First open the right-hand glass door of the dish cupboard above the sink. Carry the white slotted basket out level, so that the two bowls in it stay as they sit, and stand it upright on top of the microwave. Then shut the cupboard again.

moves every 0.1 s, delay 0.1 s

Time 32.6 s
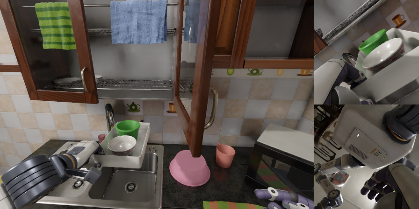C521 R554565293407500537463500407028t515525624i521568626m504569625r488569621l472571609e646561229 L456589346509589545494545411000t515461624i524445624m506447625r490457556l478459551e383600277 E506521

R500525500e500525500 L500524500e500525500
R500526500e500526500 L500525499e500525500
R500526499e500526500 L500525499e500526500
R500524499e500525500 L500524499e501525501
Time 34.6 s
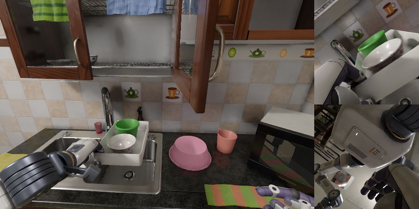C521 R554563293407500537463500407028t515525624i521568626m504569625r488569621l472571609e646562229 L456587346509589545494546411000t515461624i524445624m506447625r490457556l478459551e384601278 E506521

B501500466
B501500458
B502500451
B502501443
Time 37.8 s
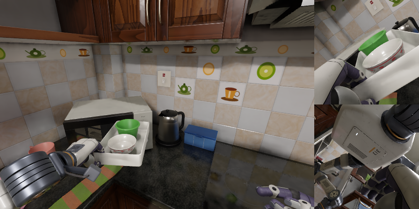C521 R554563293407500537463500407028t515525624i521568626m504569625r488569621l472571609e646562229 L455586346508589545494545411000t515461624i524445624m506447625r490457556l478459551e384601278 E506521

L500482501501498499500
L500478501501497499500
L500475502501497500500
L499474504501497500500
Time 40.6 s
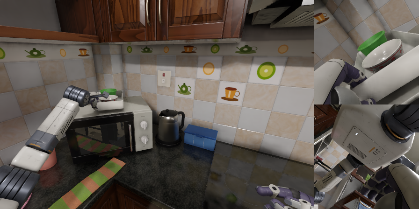C521 R554563293407500537463500407028t515525624i521568626m504569625r488569621l472571609e646562229 L423574428496588546521546414000t515461624i524445624m506447625r490457556l478459551e413581313 E506521

L500509500502500499500
L500507499
L500506499
L500504500501500500500
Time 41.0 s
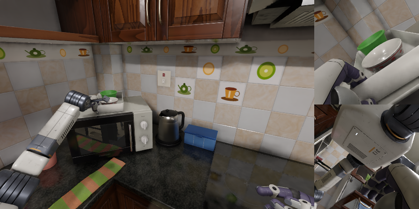C521 R554563293407500537463500407028t515525624i521568626m504569625r488569621l472571609e646562229 L423577429496588547521547414000t515460624i524445624m506447625r490457556l478459551e413583312 E506521

L500502500
Li499505499m499510495
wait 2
R500498501 L500502500499500500500t502491497i499503499m499505498
R501497503 L501502500t500499500i500500499m499500500
R502494505 L501502501t500502500i500498500m500498500
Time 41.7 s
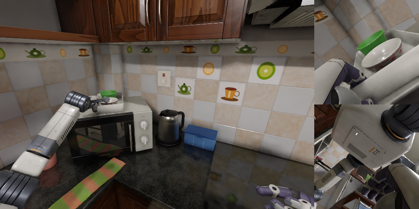C521 R554563294407500537463500407028t515525624i521568626m504569625r488569621l472571609e646562229 L423577429496588547521547414000t515461624i524444625m506447625r490457556l478459551e413583313 E506521

R502493506 L501502501t500504500i500496500m501496500
R503490508 L501502501t500507500i500493500m501491499r500501502l500501501
R504488510 L501501501t500509500i500493500m500491499r500500504l501502505
R504486511 L502500501t500510501i500498501m500495500r500501505l500501504
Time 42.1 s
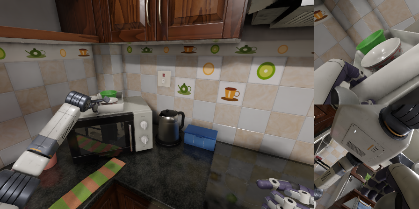C521 R555560296407500537463500407028t515525624i521568626m504569625r488569621l472571609e646561232 L424577429496588547521547414009t515463623i524438625m507440625r490457557l478459551e413583313 E506521

R505484513 L502499501t501510502r500501503l500501503
R506481514500501500500 L501495501t501510502r500503504l500501504
R506480516 L500489501l501501504
R506479516 L500480500t500507501r500501503
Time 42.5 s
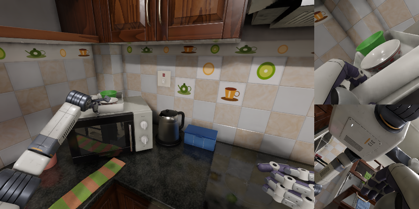C521 R557553301407500537463500407028t515525624i521568626m504569625r488569621l472571609e645559236 L424576429496588547521547414019t515471624i524437626m507437625r490460563l478461557e414582313 E506521

R507479516 L500473498t500499500r500500502
R507479516 L501473489t500495500r500500502l500500501
R507479516 L502477477e486498493
R506479516500501500500 L502486462e475509485
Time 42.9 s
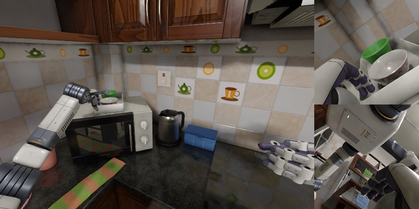C521 R559546307407500538462500407028t515525624i521568626m504569625r488569621l472571609e644558240 L424568428496588547521547414021t516473625i524438626m507437625r490460565l479461559e414578314 E506521

R506479516 L502495451
R506479516 L503502445500500500500
R506479516 L504505443
R506480515 L505510444500501501500
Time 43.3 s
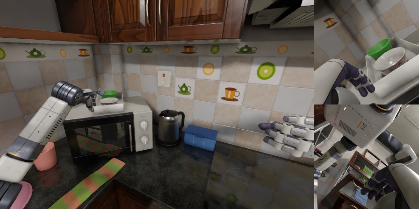C521 R562537314408500538462500408028t515525624i521568626m504569625r488569621l472571609e643554248 L426565408495588548521548415017t516470625i524438626m507437625r490460566l478461559e401586304 E506521

R506482514e495490513 L505515445501501501500
R505484512e496491509 L505520446501501502500
R503487510 L505523448501501502500
R503490508500501500500 L505526449501502502500e471510460
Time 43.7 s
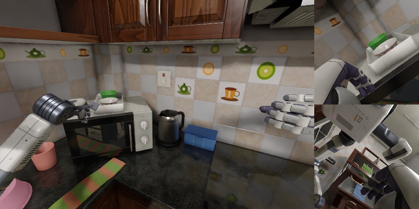C521 R564530319408500538462500408028t515525624i521568626m504569625r488569621l472571609e641551251 L427569389494587549519550415017t516470625i524438626m507437625r490460566l478461559e392592294 E506521

R503492507 L506527450501502502500e471506458
R502493505 L506527450501502502500
R501495503 L506527451501501502500
R501497502 L505525455501501502500
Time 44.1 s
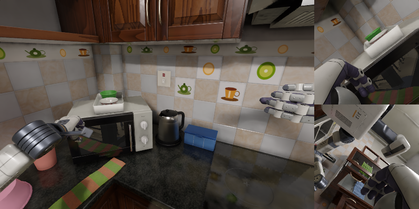C521 R565527322408500539461500408028t515525624i521568626m504569625r488569621l472571609e640550254 L429579369493585552516552416017t516470625i524438626m507437625r490460566l478461559e381595278 E506521

L504521461501501502500
L503515471501501501500
L502511481
L501506491
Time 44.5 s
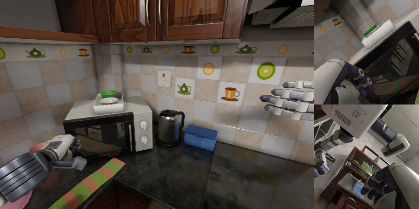C521 R566526322408500539461500408028t515525624i521568626m504569625r488569621l472571609e640549255 L431588353491584554514554417017t516470625i524438626m507437625r490460566l478461559e374593264 E506521

hold
hold
hold
hold
B500500502
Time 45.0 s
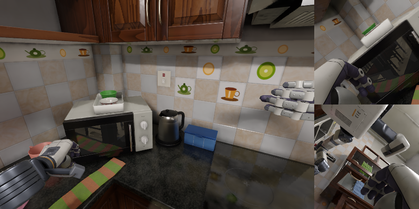C521 R566526322408500539461500408028t515525624i521568626m504569625r488569621l472571609e640549254 L431589351492584554514554417017t516470625i524438626m507437625r490460566l478461559e373592262 E506521

B500500508
B501501516
B501501525
B500502534
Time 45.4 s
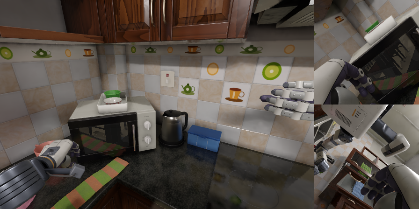C521 R566526322408500539461500408028t515525624i521568626m504569625r488569621l472571609e640550254 L431589351491584554514554417017t516470625i524438626m507437625r490460566l478461559e372592262 E506521

B501502541
B502502548
B501502555
B501503561
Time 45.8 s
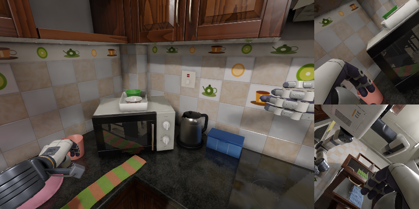C521 R566526322408500539461500408028t515525624i521568626m504569625r488569621l472571609e641549252 L431589351492584554514554417017t516470625i524438626m507437625r490460566l478461559e373592265 E506521

B502503568
B503503573
B503504577
B503504579
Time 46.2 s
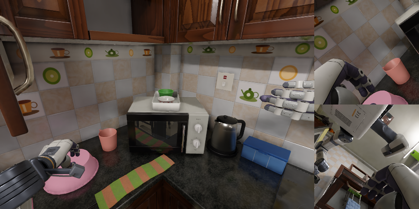C521 R566526322408500539461500408028t515525624i521568626m504569625r488569621l472571609e640549254 L431589351492584554514554417017t516470625i524438626m507437625r490460566l478461559e372592262 E506521

B503503580
B503503582
B504503582
B504502582
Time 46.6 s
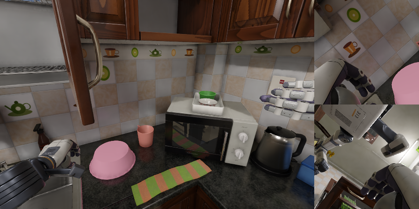C521 R566526322408500539461500408028t515525624i521568626m504569625r488569621l472571609e640549255 L431589351492584554514554417017t516470625i524438626m507437625r490460566l478461559e372592262 E506521

B504502580
B504502577
B504502574
B504502569
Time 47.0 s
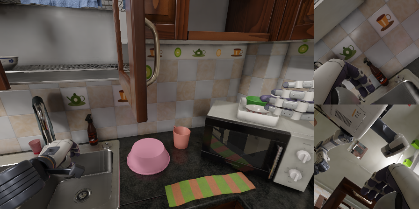C521 R566526322408500539461500408028t515525624i521568626m504569625r488569621l472571609e640549254 L431589351492584554514554417017t516470625i524438626m507437625r490460566l478461559e373592262 E506521

B503501565
B503500559
B503500552
B502501546
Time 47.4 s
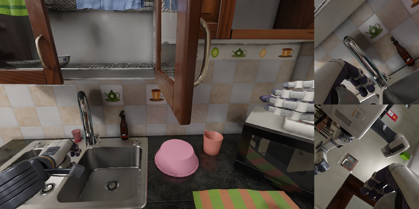C521 R566526322408500539461500408028t515525624i521568626m504569625r488569621l472571609e641549252 L431589351492584554514554417017t516470625i524438626m507437625r490460566l478461559e374592264 E506521

B502501538
B502500531
B501500522
B500500513
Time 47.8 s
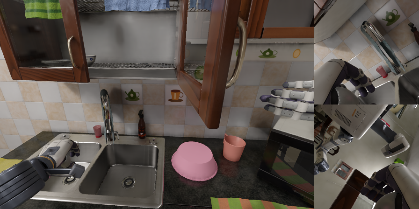C521 R566526322408500539461500408028t515525624i521568626m504569625r488569621l472571609e640549254 L431589351492584554514554417017t516470625i524438626m507437625r490460566l478461559e373592262 E506521

hold
hold
hold
L500500500
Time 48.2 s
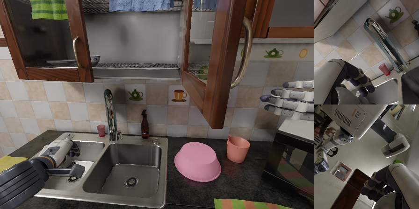C521 R566526322408500539461500408028t515525624i521568626m504569625r488569621l472571609e640550255 L431589351492584554514554417017t516470625i524438626m507437625r490460566l478461559e373592262 E506521

hold
hold
R494500501t500505500i500494500m500495500r500495500l500495500
R487500502
R476500503500499500500t500505500i500494500m500495500r500495500l500495500
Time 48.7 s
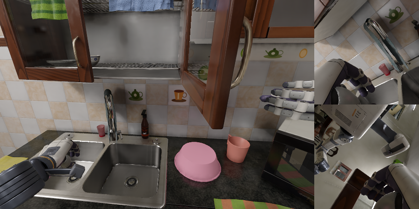C521 R564526322408500539461500408023t515527624i521565626m504566625r488567622l472568609e639549255 L431589351491584554514554417017t516470625i524438626m507437625r490460566l478461559e372592262 E506521

R467500504500498500500t500504500i500494500m500495500r500495500l500494500
R460500505500498500500t500504500i500494500m500495500r500495500l500494500
R457500505t500504500i500494500m500495500r500495500l500494500
R461501503t500504500i500493500m500495500r500495500l500494500e491493516
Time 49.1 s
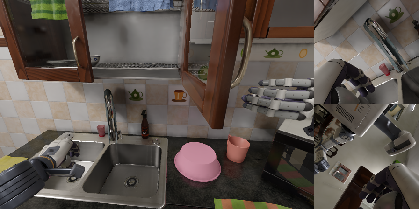C521 R553526324407500537463500407012t515532624i521559626m504561625r488561622l472562609e637548260 L431589351491584553514554417017t516470625i524438626m507437625r490460566l478461559e373592262 E506521

R466500501t500504500i500493500m500495500r500495500l500494500e492493513
R471500501t500505500m500495500r500495500l500494500e492493512
R471500500t500505500m500495500r500495500
R469500501500504500500t500505500m500496500r500496500
